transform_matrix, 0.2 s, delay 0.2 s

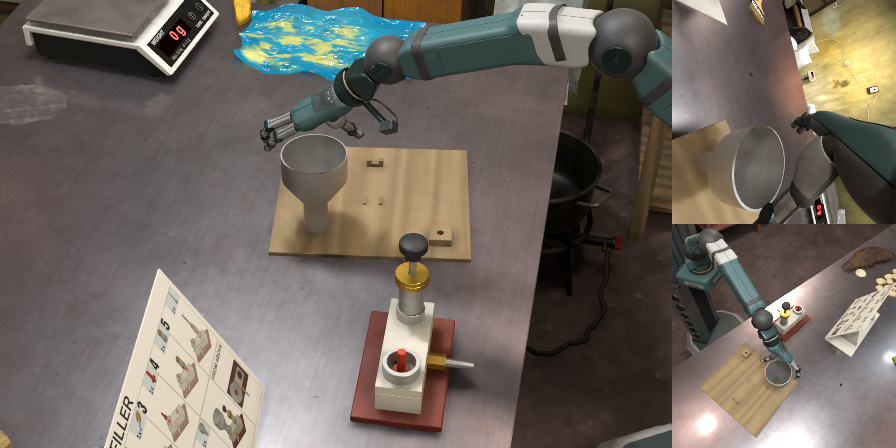R 638 -479 201, -7 -41 -91, 99 -17 0, 96, tips 15 -31 112, 21 125 112, 4 125 113. Base. Camera 1096 990 1334, -24 -72 -65, -94 33 -1
matrix: 0.153 0.985 -0.074 0.638 0.894 -0.170 -0.414 -0.479 -0.420 -0.003 -0.907 0.201; gripper: 0.096; thumb: 0.015 -0.031 0.112; index: 0.021 0.125 0.112; middle: 0.004 0.125 0.113
base: 0.000 0.000 0.000

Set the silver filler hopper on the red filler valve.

matrix: 0.143 0.987 -0.075 0.637 0.893 -0.161 -0.421 -0.478 -0.427 -0.007 -0.904 0.179; thumb: 0.015 -0.024 0.116; index: 0.021 0.119 0.114; middle: 0.004 0.123 0.113
base: 0.000 0.000 -0.001
